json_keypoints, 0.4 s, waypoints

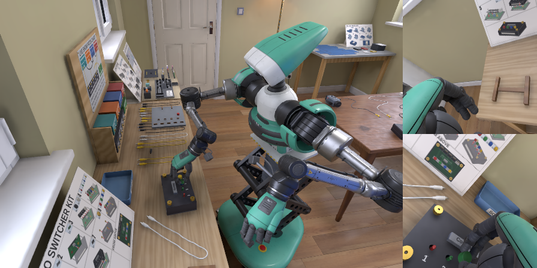R 505 41 96, 0 0 -100, 99 -13 0, 9, tips 14 34 124, 23 59 125, 6 58 125, -10 42 56, -22 41 51. L 420 433 204, 1 0 -100, -92 -39 -1, 25, tips 15 -27 125, 24 -67 126, 6 -67 126, -10 -41 66, -21 -39 60. Base. Camera 713 768 805, -31 -78 -54, -93 37 1
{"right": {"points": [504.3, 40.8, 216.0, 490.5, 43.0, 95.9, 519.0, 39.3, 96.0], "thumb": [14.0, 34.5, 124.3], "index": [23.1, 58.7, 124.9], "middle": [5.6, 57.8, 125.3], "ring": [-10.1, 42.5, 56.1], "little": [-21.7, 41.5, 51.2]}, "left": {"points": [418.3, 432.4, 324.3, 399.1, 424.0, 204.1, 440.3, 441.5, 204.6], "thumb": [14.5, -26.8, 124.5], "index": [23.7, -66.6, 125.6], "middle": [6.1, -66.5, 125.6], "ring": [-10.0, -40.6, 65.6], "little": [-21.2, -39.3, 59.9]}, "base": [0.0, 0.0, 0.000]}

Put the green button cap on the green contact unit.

{"right": {"points": [503.8, 43.1, 208.1, 494.8, 45.5, 88.1, 514.6, 43.0, 88.2], "thumb": [15.4, 52.9, 118.1], "index": [22.2, 50.9, 122.1], "middle": [5.4, 49.3, 121.2], "ring": [-10.2, 42.7, 55.8], "little": [-21.1, 40.7, 51.5]}, "left": {"points": [418.5, 431.4, 324.7, 399.8, 422.6, 204.4, 441.2, 439.9, 205.1], "thumb": [14.4, -26.8, 124.3], "middle": [5.3, -67.8, 124.7], "ring": [-10.0, -40.7, 65.5], "little": [-21.0, -39.3, 59.9]}, "base": [0.2, 0.1, 0.000]}
